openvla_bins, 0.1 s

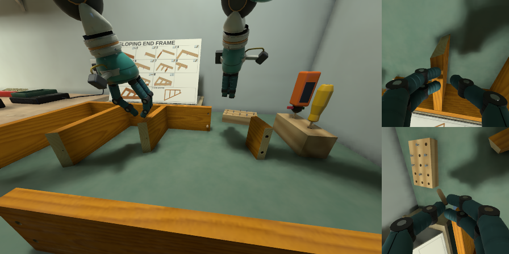R 130 -120 435, 14 59 79, -27 80 -54, 0, tips 0 -8 145, 12 10 147, -12 5 145. L -148 -46 362, 17 73 66, -98 5 19, 13, tips 0 16 145, 12 -15 146, -12 -14 146. Base. Head 0 25. Camera 236, 0 -91 -42

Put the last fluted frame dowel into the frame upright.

124 130 126 126 123 114 0 128 128 128 128 128 128 128 128 128 128 131 130 128 128 128 27 128 128 128 128 128 128 128 128 128 128 128 128 128 128
